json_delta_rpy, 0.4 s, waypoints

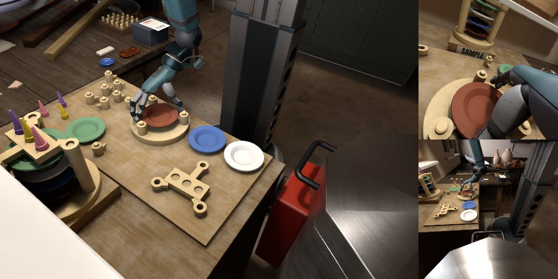R 477 -25 775, 20 24 -95, 88 -47 6, 96, tips 16 -20 118, 21 113 121, 4 113 121. Camera 912 448 1294, -60 -40 -70, -60 80 5

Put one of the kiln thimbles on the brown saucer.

{"arm": {"position": {"x": 0.1, "y": -0.3, "z": 47.7}, "thumb": {"thumb_x": 0.1, "thumb_y": 0.2, "thumb_z": 0.9}, "index": {"index_x": 0.1, "index_y": 2.5, "index_z": -1.3}, "middle": {"middle_x": 0.0, "middle_y": 0.2, "middle_z": -0.1}}}
